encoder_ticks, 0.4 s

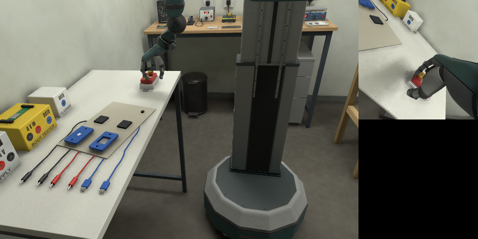R joints 84 67 113 -37 0, 126 -473 910, 0 0 -100, 10 -99 0, 30, tips 15 15 125, 20 75 126, 6 44 74. Torso joints 892. Base. Camera 1099 -111 1334, -82 -22 -53, -22 97 -7
3004,2811,3334,1626,2049,30,15,15,125,20,75,126,6,44,74,892,0,0,2048

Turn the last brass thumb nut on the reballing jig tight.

3021,2816,3303,1653,2047,34,15,14,125,13,83,125,6,44,73,891,0,0,2048
